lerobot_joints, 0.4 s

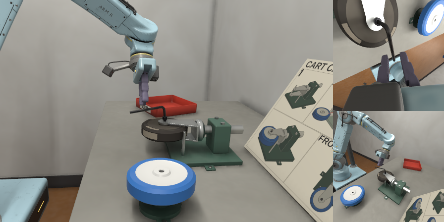R joints -49 21 -19 101 -46 89 6, 449 176 145, 1 -50 -87, 12 -86 49, 22. Torso joints 372. Base. Camera 405 -492 305, 15 95 -27, 99 -15 4
{"j1.pos": -49.2, "j2.pos": 21.3, "j3.pos": -18.7, "j4.pos": 101.5, "j5.pos": -45.7, "j6.pos": 89.0, "j7.pos": 5.5, "grip.pos": 31, "t1.pos": 372.0, "forward.pos": 0.0, "left.pos": 0.0, "turn_left.pos": 0.0}

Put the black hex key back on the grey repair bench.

{"j1.pos": -63.6, "j2.pos": 37.6, "j3.pos": -26.6, "j4.pos": 101.1, "j5.pos": -76.7, "j6.pos": 111.0, "j7.pos": 8.6, "grip.pos": 31, "t1.pos": 372.1, "forward.pos": -0.1, "left.pos": 0.0, "turn_left.pos": 0.0}
